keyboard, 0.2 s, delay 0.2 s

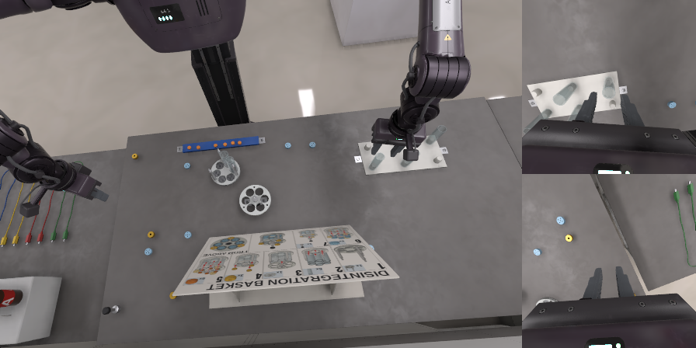R -498 633 226, 0 100 0, -95 0 31, 23. L 289 674 347, 0 100 0, -99 0 17, 40. Base. Camera 790, -8 92 39, 100 9 0

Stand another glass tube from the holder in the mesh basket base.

L> f19
